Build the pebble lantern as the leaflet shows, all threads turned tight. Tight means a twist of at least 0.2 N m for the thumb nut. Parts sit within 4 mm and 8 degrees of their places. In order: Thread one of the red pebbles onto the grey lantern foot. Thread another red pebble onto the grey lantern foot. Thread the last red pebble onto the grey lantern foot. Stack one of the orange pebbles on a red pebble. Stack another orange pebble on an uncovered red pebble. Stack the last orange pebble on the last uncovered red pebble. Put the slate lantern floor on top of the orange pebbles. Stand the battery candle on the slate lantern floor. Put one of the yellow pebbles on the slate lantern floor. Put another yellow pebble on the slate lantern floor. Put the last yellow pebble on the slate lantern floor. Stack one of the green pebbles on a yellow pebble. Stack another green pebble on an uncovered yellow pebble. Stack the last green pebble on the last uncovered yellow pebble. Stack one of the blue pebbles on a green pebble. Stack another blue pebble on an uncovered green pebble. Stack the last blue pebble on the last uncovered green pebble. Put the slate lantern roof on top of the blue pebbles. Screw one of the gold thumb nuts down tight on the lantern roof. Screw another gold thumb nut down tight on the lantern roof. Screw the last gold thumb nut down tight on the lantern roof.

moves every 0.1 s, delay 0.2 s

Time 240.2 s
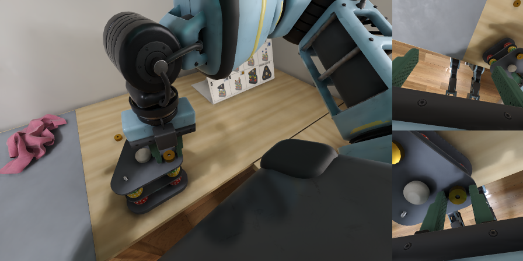C548 R486573294500600499583500556034e552514333 L407513274500600500579500562110e398494206 E462548

R500501500500443500500e498510503
R500500500500443500500
R500500500499444500500
R500500500499443500500e499511503
R500500500500442500500
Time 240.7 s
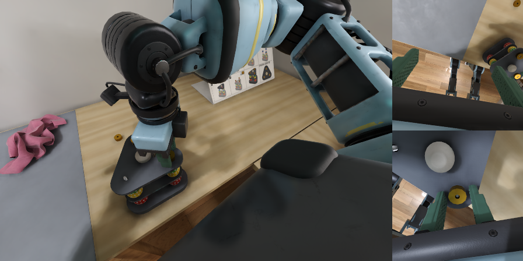C548 R486573293500600499490501599034e551520335 L407513274500600500579500562110e398494206 E462548

R500500500500443500500
R500500500500444500500e498509502
R500500500500443500500
R500500499500443500500
R500501500499443500500e499507501
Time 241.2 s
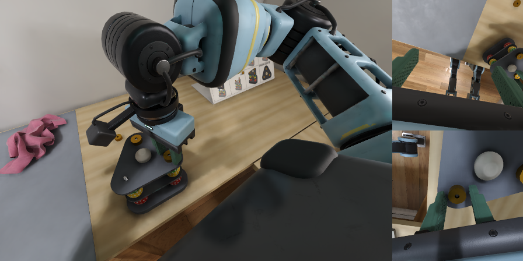C548 R486573294500600500407500536034e549526336 L407513274500600500579500561110e398495206 E462548

R500500500499443500500
R500500500500443500500
R500500500500442501500
R500500500500447500500e498508501
R500500500500468500500
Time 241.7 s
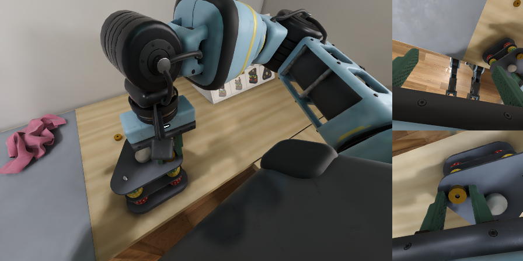C548 R486572293500600499418500443034e549529337 L407513273500600500579500562110e398494206 E462548

R500500500500489500500
R500500500
hold
R500500500500500500466
hold
hold
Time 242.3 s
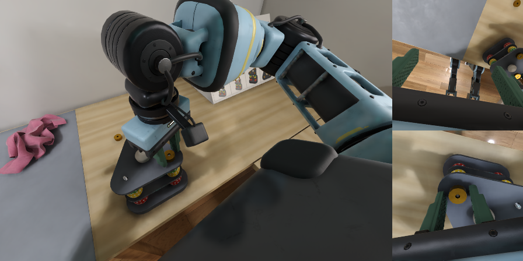C548 R486572293500600499446499416034e548532337 L407513273500600500579500561110e398494206 E462548

hold
R500500500500504500500
R500500500500524500500
R500500500500544500500e502492500
R500500500500553500500
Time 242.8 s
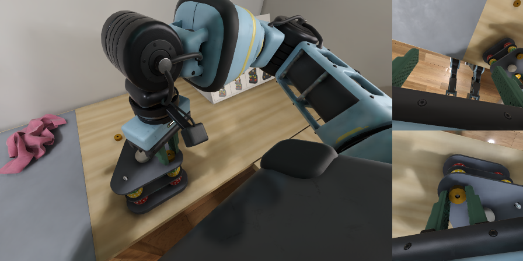C548 R486572293500600499440499420024e548531337 L407513273500600500579500562110e398494206 E462548

R500500500500555500500e503491499
R500500500500556500500
R500500500500556499500e502488498
R500500500500556499500
R500500500500555500500
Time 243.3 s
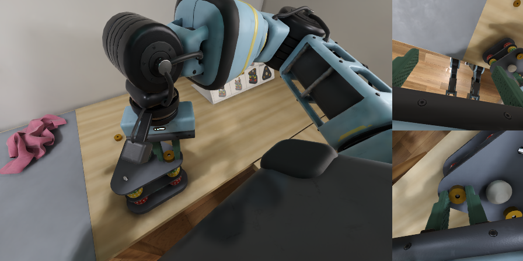C548 R486573293500600499400500509024e550526336 L407513274500600500579500562110e398495206 E462548

R500500500500555500500
R500500500500555499500e502489498
R500500500500555499500
R500500500500555499500
R500501500500556500500e502489497
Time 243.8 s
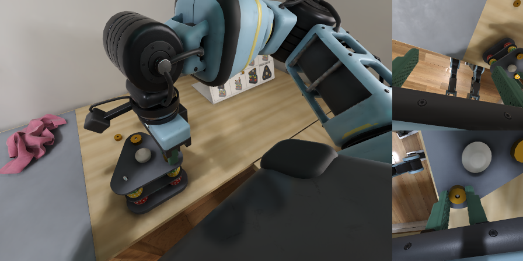C548 R486573293500600499458501591024e551521335 L407513273500600500579500562110e398494206 E462548

R500501500500556500500
R500501500500556500500
R500501501500556499500e501488496
R500501501500555499500
R500501501501556500500
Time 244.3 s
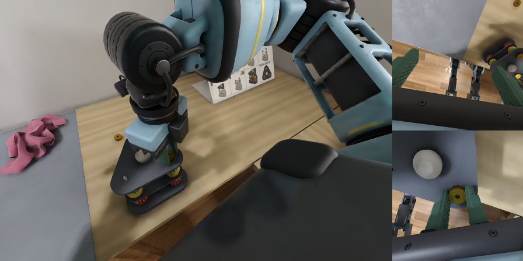C548 R486573293500600499550501587024e552517334 L407513273500600500579500562110e398494207 E462548

R500501501501557500500e501487495
R500501501500553500500
R500500500500534500500
hold
R500500500500503500500
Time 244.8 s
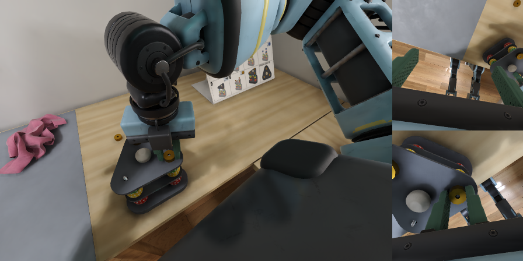C548 R486573293500600499600500504024e553510332 L407513273500600500579500562110e398494207 E462548

hold
R500500500500501500514
hold
hold
hold
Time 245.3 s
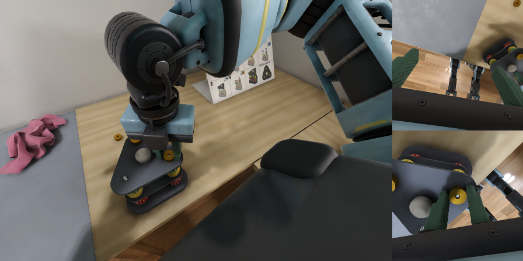C548 R486573293500600499600500493039e553510332 L407513273500600500579500562110e398494206 E462548

R500499501
R500492503
R499486509500498500500
R499491524500494500500
R497502540500490499500
R490513549500485499500e504517507
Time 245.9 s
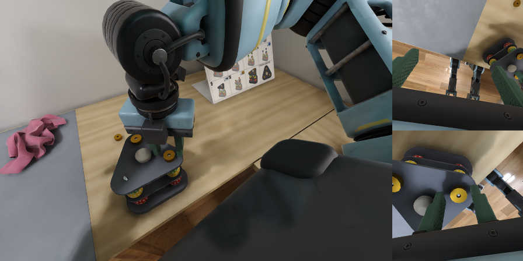C548 R486569297499600499600500495039e555510332 L407513273500600500579500562110e398494207 E462548

R480519551500481500500e494517506
R469522547501478500500e480517504
R461524541501477500500e468519502
R454524534500477500500e460517498
R450524528500477501500e453517494
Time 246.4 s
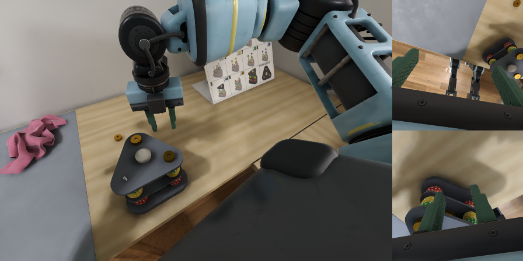C548 R475577322501600499596500528039e549520335 L407513274500600500579500562110e398495206 E462548

R446522518501478501500e450518489
R443521509501479501500
R447518501501482501500
R454514495501486501500
R466509493501490501500
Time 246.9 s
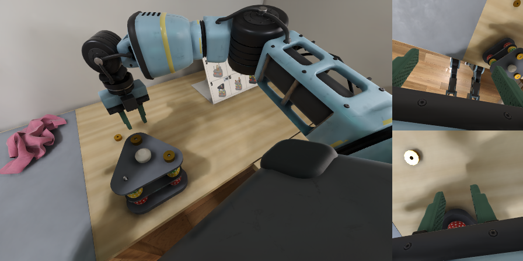C548 R448590334501600498577500564039e521530328 L407513274500600500579500562110e398494206 E462548

R477506494501494501500
R488503496500497501500
hold
hold
R499500500
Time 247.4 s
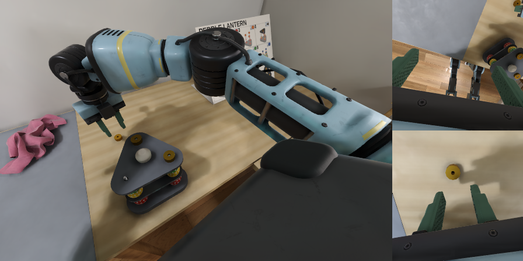C548 R434594331500600499568501574039e510533321 L407513274500600500579500562110e398494206 E462548

hold
hold
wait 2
R497507502
R494516505500501500500
R493523506
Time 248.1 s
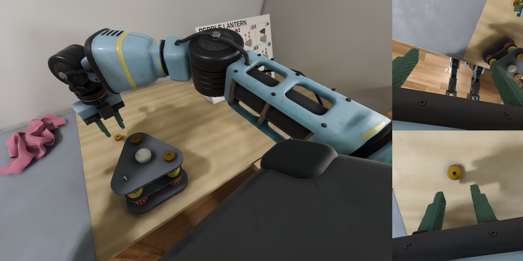C548 R434594332500600499568501574039e509534321 L407513274500600500579500562110e398494206 E462548

R493524505
R495520502
R498513501
R500507500
hold
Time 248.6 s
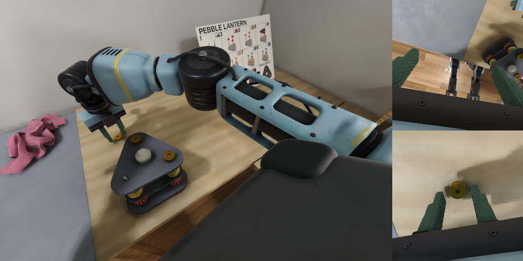C548 R431605334500600499568501573039e505541318 L407513274500600500579500562110e398494206 E462548

hold
hold
R500499500500500500462
hold
hold
hold
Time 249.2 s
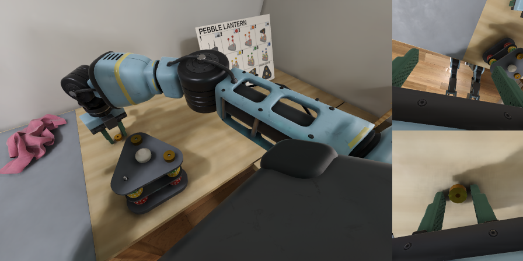C548 R431606334500600499568501573034e505541318 L407513274500600500579500562110e398494206 E462548

R501495500500498500500
R502485498500495500500
R504479493500485500500
R507478485500470500500
R510480481500460500500
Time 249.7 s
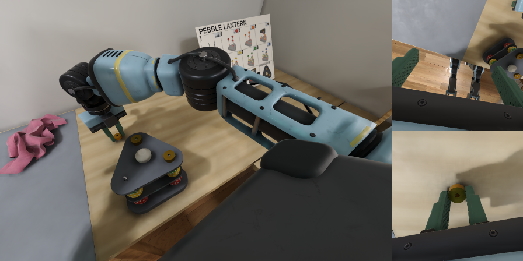C548 R431602333500600499564501577024e507538319 L407513274500600500579500562110e398494206 E462548

R511483480500457500500
R511484480499458500500
R511483479499457499500
R511482480499457499500
R511480479499457500500e509486504
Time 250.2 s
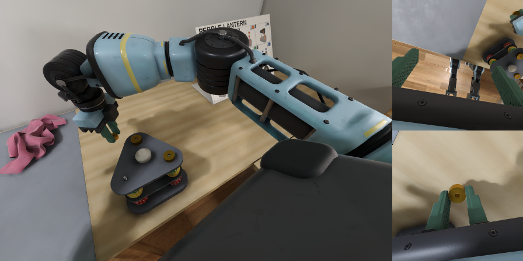C548 R436592324499600500501500600024e513533323 L407513274500600500579500562110e398495206 E462548

R511479480500457500500e508487503
R511478480500457500500e506489502
R511479480499458500500
R511478480499457500500
R511478479500457499500
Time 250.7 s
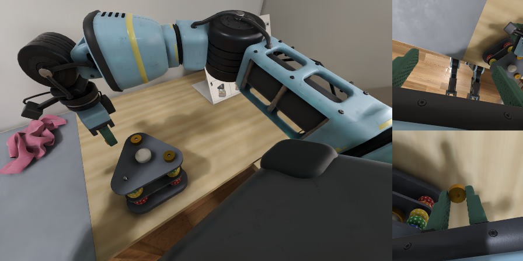C548 R443580311500600500421500561024e519526326 L407513274500600500579500562110e398495206 E462548

R510478479500457499500
R510480480499457500500
R511483481499458500500
R511485480500458500500
R510488479500457500500e501495499
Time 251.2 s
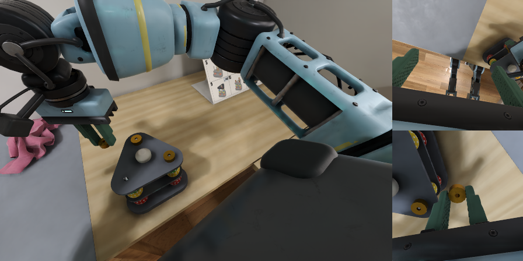C548 R448570301500600499400500492024e521523326 L407513274500600500579500562110e398495207 E462548

R510492479500457500500e500497499
R511495480500457499500e499502500
R511498480499457499500e498504500
R511502479499457500500
R510505481500461500500
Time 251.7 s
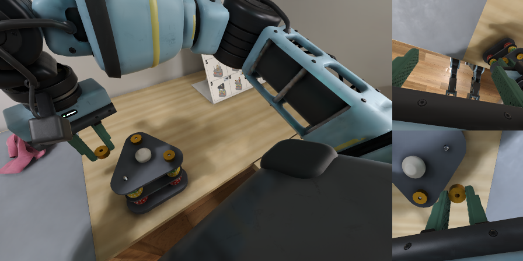C548 R455563289500600500445500417024e521522326 L407513273500600500579500561110e398495206 E462548

R508506484500467500500
R506505489500477500500
R503502495500490500500
hold
hold
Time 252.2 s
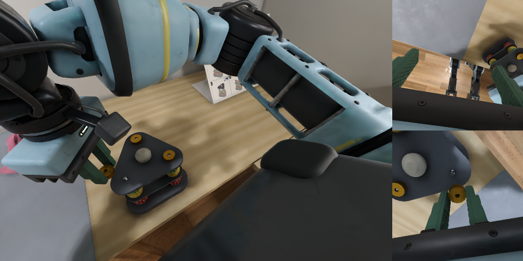C548 R460566280500600500501500400024e520525326 L407513273500600500579500562110e398494206 E462548

R499500500500500500500
hold
hold
hold
R507502502 Le498496498
R513503503
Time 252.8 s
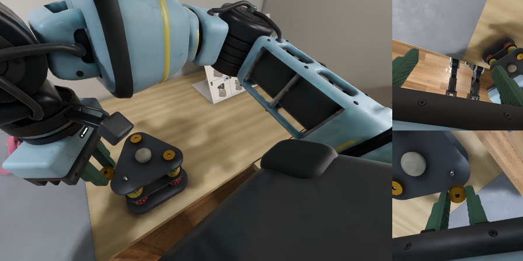C548 R459566280500600499502499400024e519525326 L407513273500600500579500562110e398494206 E462548

R513506502
R510509501
R505506501
R502505500
R500503500
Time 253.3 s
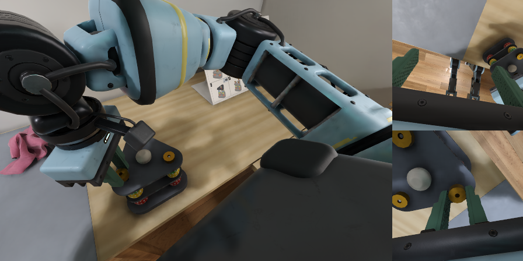C548 R465571281500600500502500400024e524528329 L406515274500600500579500562110e397495206 E462548

hold
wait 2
R500501500
R500502500
R500503500
R500504500
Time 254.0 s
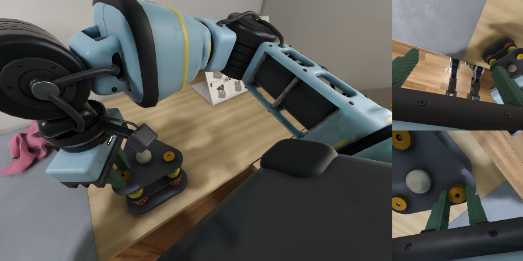C548 R465572281500600499502500400024e524529329 L406515274500600500579500562110e397495206 E462548

R500504500
R500503500
R499502500
hold
hold
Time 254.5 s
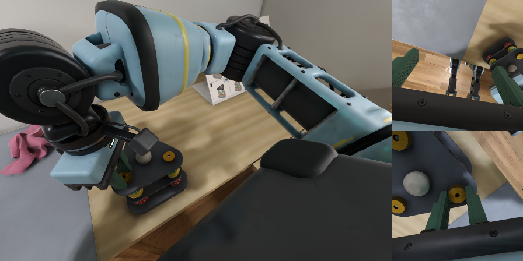C548 R465573281500600499502499400024e524530329 L406515274500600500579500561110e397495206 E462548

R500502500500524500500
R500502500500549500500
R499502500500558500500e502490499
R499502499500559500500
R499502499500559500500
R499502499500558500500e501490498
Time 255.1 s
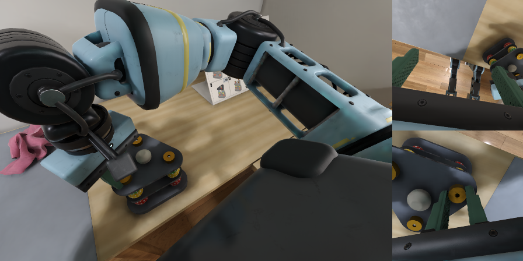C548 R465573282500600499438499422024e524526329 L406515274500600500579500561110e397495206 E462548

R499502499500559500500
R499502499500559500500
R498502498500558500500e501487497
R498502498500558500500
R498502499500559500500
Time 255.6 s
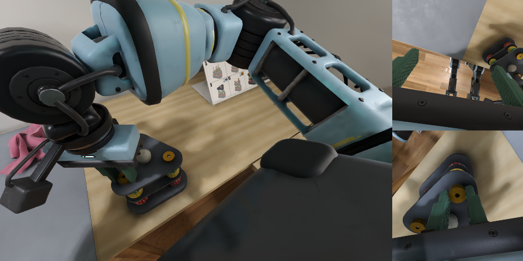C548 R465573282500600499400500510024e525522328 L406515274500600500579500562110e397495206 E462548

R497502499500558500500e502488497
R497502499500559500500
R497502499500559501500
R497502500500559501500e502486495
R497502500500559501500
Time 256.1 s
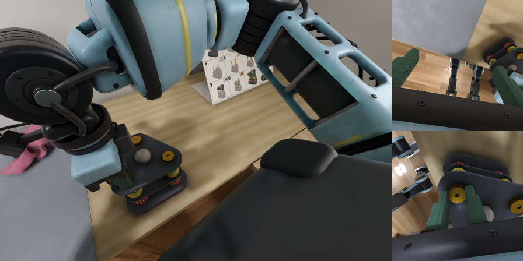C548 R465573281501600499474501597024e527514326 L406514274500600500579500562110e397495206 E462548

R497501501501559501500
R497501501501559501500e501484493
R497501501500558500500
R497501502500558500500
R497501502501559500500e501482490
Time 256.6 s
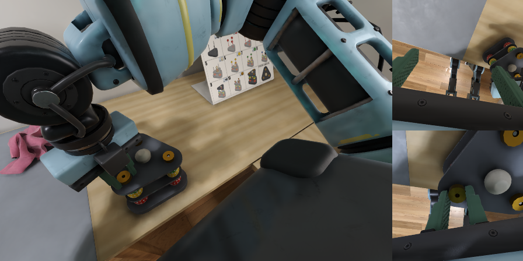C548 R465573281500600499567500574024e528507324 L406514274500600500579500561110e397495206 E462548

R498501502501559500500
R498501502501559500500
R498501503501555500500e500481487
R499501503501534500500
R499501502501513500500
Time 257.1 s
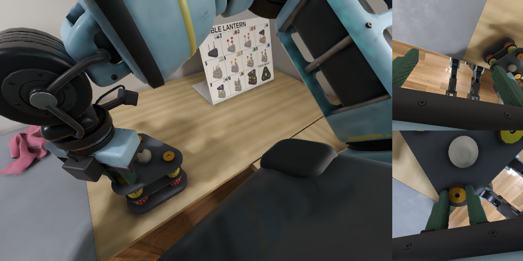C548 R465573281500600498594500465024e529496318 L406515274500600500579500562110e397495207 E462548

hold
hold
R499501502501476500510e498516510
R499501502501452500500
R499501502500444500500
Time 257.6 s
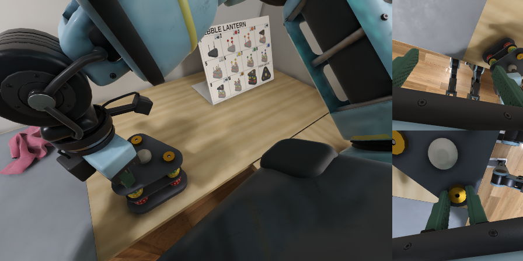C548 R465573281500600499587500451024e529498319 L406515274500600500579500562110e397495207 E462548

R500500500500444500500
R500500499500444500500
R500500500500443500500
R500500500500444500500
R500500500500443500500
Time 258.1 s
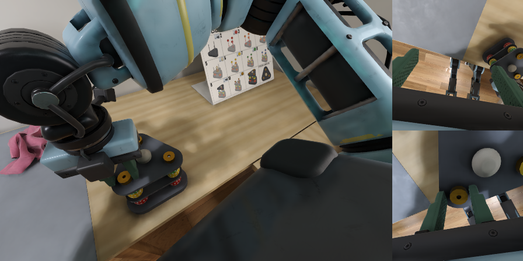C548 R464573281500600499585500552034e527509324 L406514274500600500579500562110e397495206 E462548

R500500500500443500500
R500500500500444501500e500510504
R500500500500443500500
R500500500500443500500
R500500500499443500500
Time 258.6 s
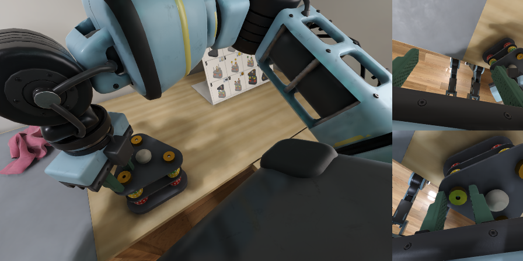C548 R465573281500600500495500600034e526516327 L406515274500600500579500562110e397495206 E462548

R500500500500443500500e500508503
R500500500500446500500e499502500
R500500499500447500500
R500500499500446500500
R500500500500444500500e499508502
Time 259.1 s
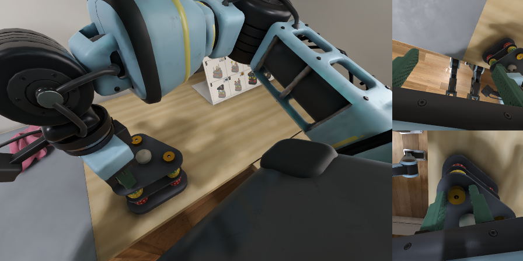C548 R465573281500600499410500544034e526521328 L406514274500600500579500562110e397495206 E462548

R500500500500444500500
R500500500500444500500
R500501500500443500500
R500500500500442500500e498509501
R500500500500443500500
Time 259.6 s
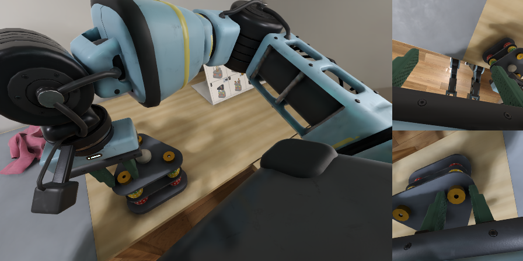C548 R465573281500600499418499443034e524527329 L406515274500600500579500561110e397495206 E462548

R500500500500444500500
R500500500500443500500e498506500
R500500500500444500500
R500500500500463500500
R500500500500485500500
